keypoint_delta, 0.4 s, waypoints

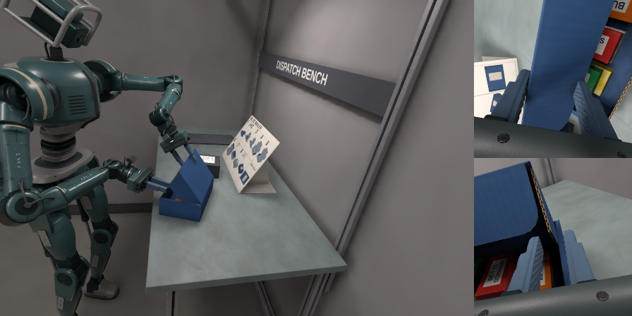R -194 524 813, 98 15 -14, -15 1 -99, 24. L -139 479 960, 59 81 -6, -80 59 9, 49. Base. Camera 648, 6 41 91, 99 -14 0

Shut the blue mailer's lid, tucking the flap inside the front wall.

R477480463500499500500499500 L483538502505497499497502500 B501500500
